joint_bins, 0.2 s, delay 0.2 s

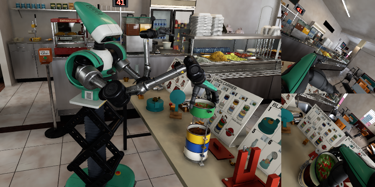R joints 78 37 -38 63 76 -87 -29, 631 -259 275, -1 2 -100, 70 71 1, 96, tips 16 -15 122, 21 107 123, 4 107 125, -12 104 122, -28 100 105. L joints 52 -6 -1 138 115 90 -112, 404 379 531, 90 40 -17, 36 -91 -21, 96, tips 15 12 123, 21 -106 124, 4 -106 125, -13 -107 122, -28 -104 102. Torso joints 293. Base. Camera 567 -1175 646, -22 91 -35, 97 24 2

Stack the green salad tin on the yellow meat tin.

123 129 129 130 128 131 127 243 128 128 128 128 128 128 128 128 128 128 128 128 128 128 128 128 128 127 128 127 128 128 255 128 128 128 128 128 128 128 128 128 128 128 128 128 128 128 128 128 128 128
